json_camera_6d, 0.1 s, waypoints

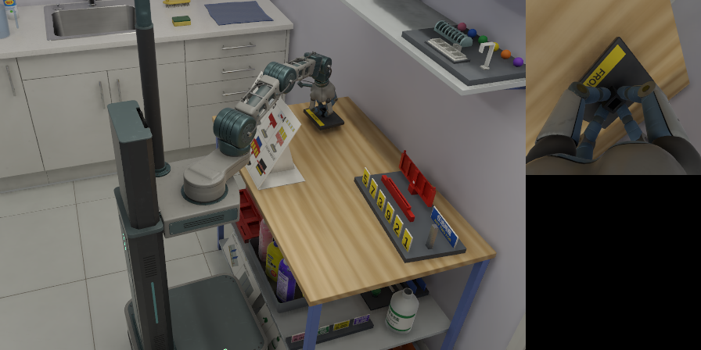R 266 -281 2359, 14 62 77, 90 -41 16, 20, tips 0 -20 156, 22 0 158, 0 19 157, -22 0 158. Base. Camera 2093, 4 -79 -61
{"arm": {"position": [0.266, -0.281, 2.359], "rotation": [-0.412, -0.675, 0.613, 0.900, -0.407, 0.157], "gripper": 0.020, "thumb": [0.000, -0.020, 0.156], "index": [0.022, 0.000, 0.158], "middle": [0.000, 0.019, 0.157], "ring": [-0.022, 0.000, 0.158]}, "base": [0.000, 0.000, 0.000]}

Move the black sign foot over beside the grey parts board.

{"arm": {"position": [0.264, -0.287, 2.353], "rotation": [-0.406, -0.679, 0.611, 0.902, -0.406, 0.149], "gripper": 0.005, "thumb": [0.000, 0.013, 0.133], "index": [-0.027, 0.000, 0.115], "middle": [0.000, -0.027, 0.117], "ring": [0.028, 0.000, 0.115]}, "base": [0.000, 0.000, -0.001]}
